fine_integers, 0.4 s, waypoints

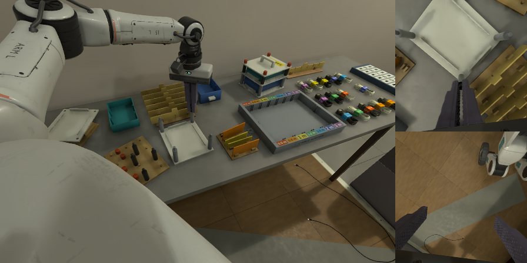R 289 -366 217, 0 0 -100, 0 100 0, 128. L 527 412 78, 0 0 -100, -42 91 0, 6. Base. Head 40 46. Camera 132 52 502, 53 45 -72, 64 -76 0
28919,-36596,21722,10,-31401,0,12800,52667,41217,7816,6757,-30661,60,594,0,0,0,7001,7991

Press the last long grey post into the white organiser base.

28883,-36652,21828,6,-31411,2,12800,52665,41216,8216,6622,-30686,-58,0,-4,4,3,6978,7995
